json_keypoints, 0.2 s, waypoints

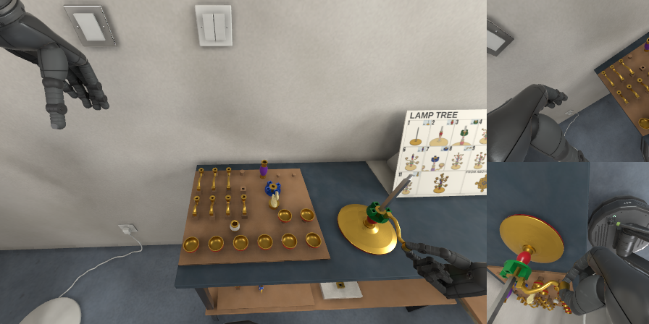R 279 -421 108, 68 73 -4, -13 6 -99, 0, tips 14 37 123, 17 54 124, 7 45 62, -10 43 56, -22 42 50. L 443 242 408, -26 0 -97, -97 0 26, 96, tips 15 12 123, 21 -106 124, 4 -106 125, -13 -107 122, -28 -104 102. Base. Head -5 39. Camera 114 -8 583, 72 -6 -69, -8 -100 1
{"right": {"points": [196.8, -508.2, 113.2, 279.9, -421.2, 118.2, 277.3, -419.9, 98.4], "thumb": [13.9, 36.8, 122.5], "index": [16.9, 53.6, 123.6], "middle": [6.6, 45.0, 62.1], "ring": [-10.1, 43.2, 55.6], "little": [-22.1, 42.2, 50.4]}, "left": {"points": [473.8, 241.2, 524.3, 386.9, 241.7, 423.3, 498.9, 241.9, 393.4], "thumb": [15.0, 12.0, 123.1], "index": [21.1, -105.6, 124.2], "middle": [4.0, -106.2, 125.3], "ring": [-12.6, -106.9, 121.5], "little": [-28.1, -104.4, 102.2]}, "base": [0.0, 0.0, 0.000], "head": [-0.082, 0.687]}

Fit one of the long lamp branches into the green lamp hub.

{"right": {"points": [196.6, -507.9, 116.8, 279.8, -420.9, 121.2, 277.1, -419.7, 101.4], "thumb": [24.0, 70.3, 104.5], "index": [23.8, 21.9, 103.8], "middle": [6.5, 45.0, 62.6], "ring": [-10.2, 43.4, 55.6], "little": [-21.7, 42.1, 50.6]}, "left": {"points": [474.4, 241.1, 524.3, 387.3, 241.4, 423.5, 499.3, 241.7, 393.4]}}
